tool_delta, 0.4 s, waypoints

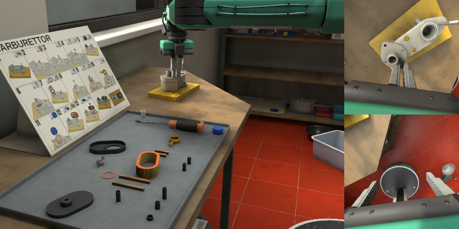R 336 145 1360, 0 100 0, 60 0 80, 110. L 17 314 1285, -1 100 0, 96 1 27, 8. Base. Camera 404, 0 34 94, 100 -1 0

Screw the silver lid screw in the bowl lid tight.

R500499500500500500500 L500500500501500597492 B500499500
